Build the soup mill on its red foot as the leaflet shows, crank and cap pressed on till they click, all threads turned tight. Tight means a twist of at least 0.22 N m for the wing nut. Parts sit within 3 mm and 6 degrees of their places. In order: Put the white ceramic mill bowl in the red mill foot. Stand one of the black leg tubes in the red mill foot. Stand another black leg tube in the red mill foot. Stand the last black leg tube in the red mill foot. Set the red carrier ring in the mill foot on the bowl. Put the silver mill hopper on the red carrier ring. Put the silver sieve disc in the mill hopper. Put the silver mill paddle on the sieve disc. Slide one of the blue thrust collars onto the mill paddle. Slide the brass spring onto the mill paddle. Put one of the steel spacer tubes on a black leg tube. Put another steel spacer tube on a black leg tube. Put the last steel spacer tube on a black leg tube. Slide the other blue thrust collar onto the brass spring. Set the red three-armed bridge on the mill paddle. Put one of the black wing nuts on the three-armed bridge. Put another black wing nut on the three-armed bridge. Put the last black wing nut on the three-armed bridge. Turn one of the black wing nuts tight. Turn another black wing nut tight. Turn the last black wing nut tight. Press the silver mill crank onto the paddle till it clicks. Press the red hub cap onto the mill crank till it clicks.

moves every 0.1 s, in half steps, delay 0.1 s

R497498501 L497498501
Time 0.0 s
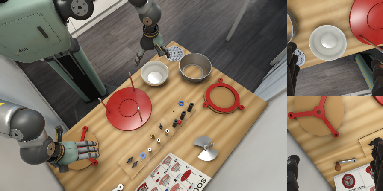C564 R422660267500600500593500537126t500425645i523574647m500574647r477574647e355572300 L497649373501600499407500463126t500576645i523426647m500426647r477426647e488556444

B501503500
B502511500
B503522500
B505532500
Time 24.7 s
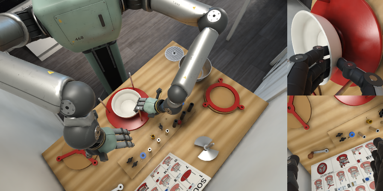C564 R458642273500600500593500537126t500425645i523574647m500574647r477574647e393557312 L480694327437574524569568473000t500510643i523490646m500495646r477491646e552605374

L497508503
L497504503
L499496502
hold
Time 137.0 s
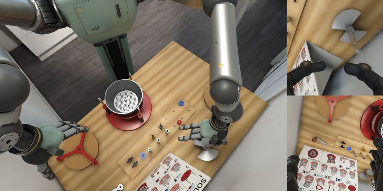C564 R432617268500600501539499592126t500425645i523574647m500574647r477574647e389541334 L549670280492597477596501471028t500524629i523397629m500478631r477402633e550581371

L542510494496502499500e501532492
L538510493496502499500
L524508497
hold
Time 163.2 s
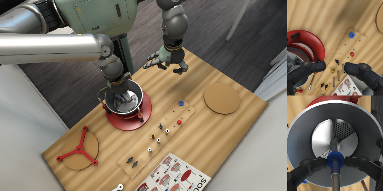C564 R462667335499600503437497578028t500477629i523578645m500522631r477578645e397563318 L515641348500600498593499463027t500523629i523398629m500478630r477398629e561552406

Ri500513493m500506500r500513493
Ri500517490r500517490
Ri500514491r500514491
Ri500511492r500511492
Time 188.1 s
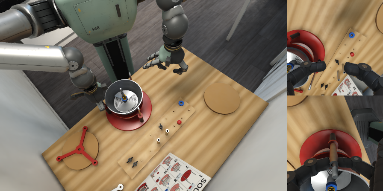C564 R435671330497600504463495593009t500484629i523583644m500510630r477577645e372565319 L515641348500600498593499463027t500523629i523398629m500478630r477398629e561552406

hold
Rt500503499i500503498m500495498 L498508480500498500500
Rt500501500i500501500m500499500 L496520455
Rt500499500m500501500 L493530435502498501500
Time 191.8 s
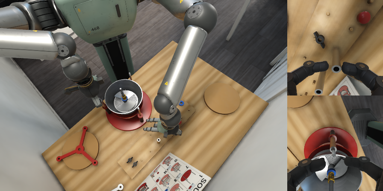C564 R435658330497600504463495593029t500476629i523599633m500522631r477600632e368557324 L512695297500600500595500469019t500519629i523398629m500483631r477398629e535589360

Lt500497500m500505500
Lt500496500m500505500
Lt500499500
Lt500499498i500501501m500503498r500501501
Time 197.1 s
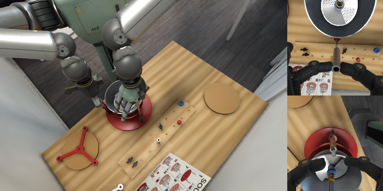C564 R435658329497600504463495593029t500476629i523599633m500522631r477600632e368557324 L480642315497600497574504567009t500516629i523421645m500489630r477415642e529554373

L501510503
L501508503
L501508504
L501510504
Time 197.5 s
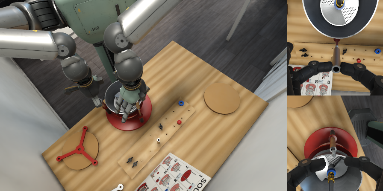C564 R435658330497600504463495593029t500476629i523599633m500522631r477600632e368557324 L480645315497600497574504567009t500516629i523421645m500489630r477415642e530556372

L501510503
L501510503
L499510502
L499510504
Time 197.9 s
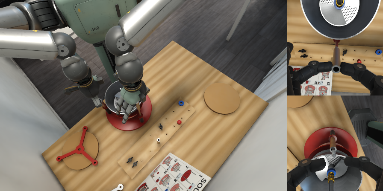C564 R435658330497600504463495593029t500476629i523599633m500522631r477600632e368557324 L480648315497600497574504567009t500516629i523421645m500489630r477415642e530557372

hold
L501500503
hold
hold
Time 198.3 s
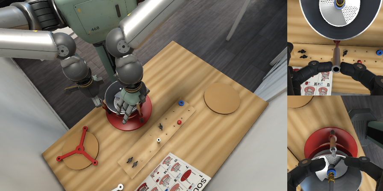C564 R435658330497600504463495593029t500476629i523599633m500522631r477600632e368557324 L480649315497600497574504567009t500516629i523421645m500489630r477415642e531558371

L501518504
L501538504
L501550503
L501552503
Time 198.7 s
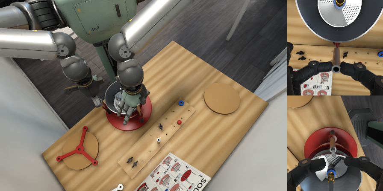C564 R435658330497600504463495593029t500476629i523599633m500522631r477600632e368557324 L480654315497600497574504567009t500516629i523421645m500489630r477415642e531560370

L501556503e503528484
L499554502497500501500e500528485
L501546503
L501536504
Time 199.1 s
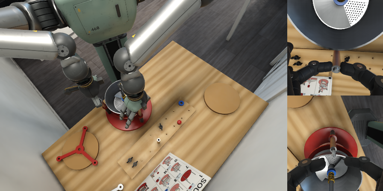C564 R435659329497600504463495593029t500476629i523599633m500522631r477600632e368557324 L480667315497600496574505567009t500516629i523421645m500489630r477415642e532566367

L501518504
hold
L501498503
hold
Lt500496499m500507496
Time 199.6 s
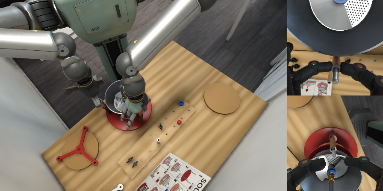C564 R435658330497600504463495593029t500476629i523599633m500522631r477600632e368557324 L480670315497600496574505567009t500516629i523421645m500489630r477415642e532570365

Lt500499500m500503499
Lt500501500m500499500
hold
Lt500501499
Lt500501499m500499499
Lt500503499m500497499
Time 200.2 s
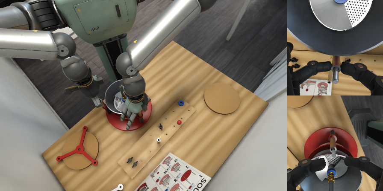C564 R435658330497600504463495593029t500476629i523599633m500522631r477600632e368557324 L480670315497600496574505567012t500518629i523421645m500488631r477415642e532570365

Lt500507500i500492496m500491500r500494496
Lt500507500i500486492m500491500r500490494
Lt500504500i500483489r500487491
Li500485489m500497500r500489491
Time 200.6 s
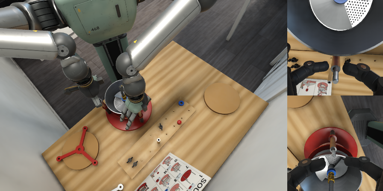C564 R435658330497600504463495593029t500476629i523599633m500522631r477600632e368557324 L480670315497600496574505567024t500522628i523414642m500481631r477410639e532570365

Li500489492r500493494
L501494503t500500501r500493494
L501472503i500497497r500495495
L502452501i500498498
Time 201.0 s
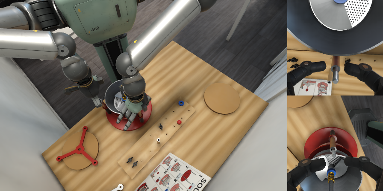C564 R435658329497600504463495593029t500476629i523599633m500522631r477600632e368557324 L480669315497600496574505567028t500524629i523399631m500478630r477400632e532568366

L506450494500510500500r500498498
L513466485500520500500
L520496475503528499500
L525522468503534499500e479506487
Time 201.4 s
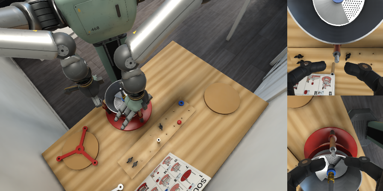C564 R435658330497600504463495593029t500476629i523599633m500522631r477600632e368557324 L481661313497600496579505562028t500524629i523398629m500478630r477398629e532565368

L525534466501538498500e480512485
L527536467501540498500e480516483
L527536467501538498500e481520481
L527534467498538499500e481520481
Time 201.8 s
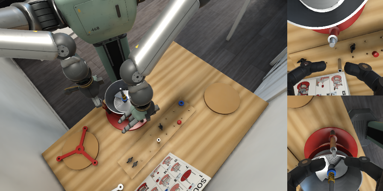C564 R435658329497600504463495593029t500476629i523599633m500522631r477600632e368557324 L488668304497600499594503534028t500524629i523398629m500478630r477397629e527568364

L527534469498538499500
L527534467499538497500
L527534467501538498500e481536479
L525536466501538498500e486552477
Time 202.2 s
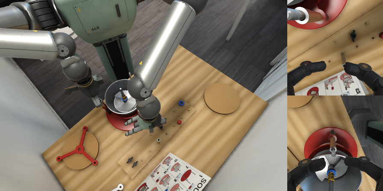C564 R435658330497600504463495593029t500476629i523599633m500522631r477600632e368557324 L493676296498600499600502506028t500524629i523398629m500478630r477397629e523573360

L527534467499538497500e490552480
L525534468498538499500e487552481
L524528472498532499500e486548483
L519522479499526497500e484544484
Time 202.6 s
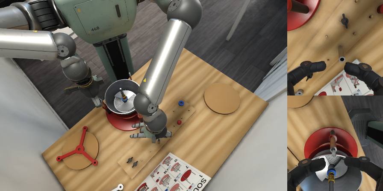C564 R435659329497600504463495593029t500476629i523599633m500522631r477600632e368557324 L498683289499600500598501481028t500524629i523398629m500478630r477397629e521581357

L509512490499516497500e488522492
Le493512496
hold
hold
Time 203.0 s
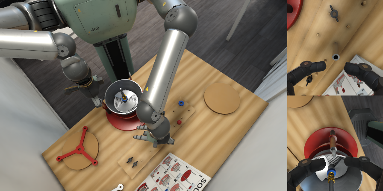C564 R435658329497600504463495593029t500476629i523599633m500522631r477600632e368557324 L501687286500600500595499469028t500524629i523398629m500478630r477397629e520586355

L501508504499500502500
L503520505
L503526505499498502500
L501526503
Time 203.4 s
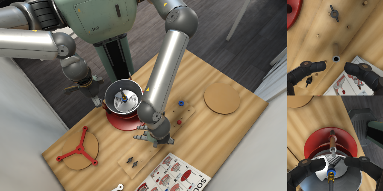C564 R435658330497600504463495593029t500476629i523599633m500522631r477600632e368557324 L501689286500600499595500469028t500524629i523398629m500478630r477397629e520588355

L501526503
L501522504e499530496
L501512503
hold
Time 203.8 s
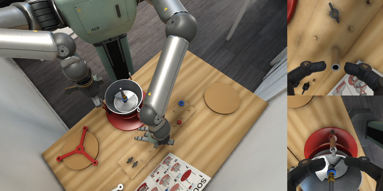C564 R435659329497600504463495593029t500476629i523599633m500522631r477600632e368557324 L501695286499600499595501470028t500524629i523398629m500478630r477397629e521593354

hold
Lt500498500m500502500
Lt500495500m500505500
hold
Lt500496500m500505500
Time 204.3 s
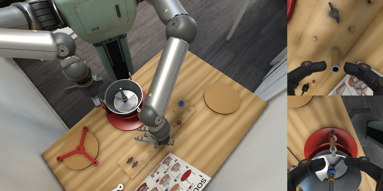C564 R435658330497600504463495593029t500476629i523599633m500522631r477600632e368557324 L501695286499600499595501470023t500521629i523398629m500481631r477397629e521594354

Lt500497500m500505500
Lt500497500m500505500
Lt500497499m500505500
Lt500496499m500505500
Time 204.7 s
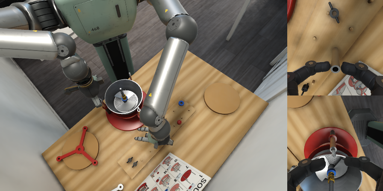C564 R435658329497600504463495593029t500476629i523599633m500522631r477600632e368557324 L501695286499600499595501470014t500518629i523398629m500486631r477397629e521594354

Lt500496500
Lt500500499i500501501m500502498
L501498504t500498498i500504504m500506496r500504504
Lt500496496i500506505m500509494r500506505
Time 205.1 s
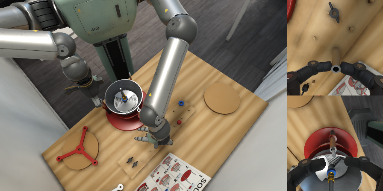C564 R435658330497600504463495593029t500476629i523599633m500522631r477600632e368557324 L501695286499600499595501470010t500516630i523398629m500488631r477397629e521593354

L501496504i500506505r500506505
L501484503t500494497i500506505m500509496r500506505
L501472503i500506505r500506505
L501466504i500507505r500507505
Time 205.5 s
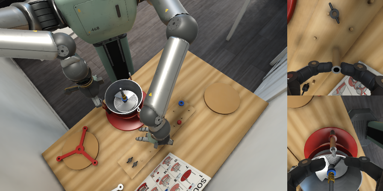C564 R435658329497600504463495593029t500476629i523599633m500522631r477600632e368557324 L501693286499600499595501470009t500516628i523404635m500489630r477404635e521592355

L501470504
L501482503
Lt500495498i500504502r500504503
Li500504503r500505503
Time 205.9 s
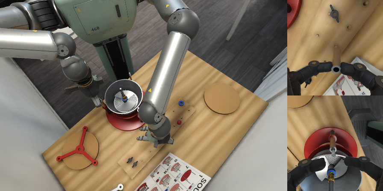C564 R435658330497600504463495593029t500476629i523599633m500522631r477600632e368557324 L501689286499600499595501470009t500516628i523411640m500489630r477411639e522589355

Li500505503r500504502
L501494504r500501500
L501470504i500500499r500501501
L500442506i500500499r500504502
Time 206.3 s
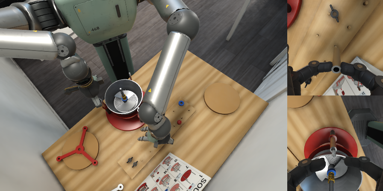C564 R435658329497600504463495593029t500476629i523599633m500522631r477600632e368557324 L501689286499600499595501470009t500516629i523416643m500490630r477415642e522589355

L493422523i500502501r500503501
L485414541i500505502r500499499
L483408547i500505503r500501500
L480404548r500503501
